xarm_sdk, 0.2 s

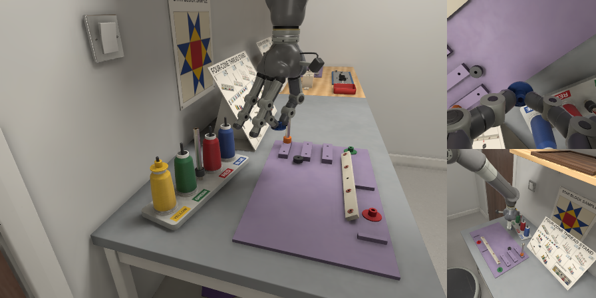R 616 -140 169, 3 5 -100, 60 80 5, 9, tips 0 -19 175, 30 99 175, 0 14 177, -30 101 174. Base. Camera 511 503 404, 33 -83 -44, -94 -35 -4
arm.set_servo_cartesian([615.6, -139.6, 169.1, 177.0, -0.5, 143.0])
arm.set_gripper_position(52)
arm.move_thumb(0.0, -18.8, 175.2)
arm.move_index(30.3, 99.2, 175.0)
arm.move_middle(0.0, 13.9, 177.2)
arm.move_ring(-30.3, 101.2, 174.4)
base.move(0.0, 0.0, 0.0)

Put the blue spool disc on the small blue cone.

arm.set_servo_cartesian([669.7, -154.5, 186.3, 177.1, 0.1, 139.7])
arm.set_gripper_position(0)
arm.move_thumb(0.0, -8.9, 171.4)
arm.move_index(30.3, 98.9, 175.2)
arm.move_middle(0.0, -1.5, 170.8)
arm.move_ring(-30.3, 107.6, 169.6)
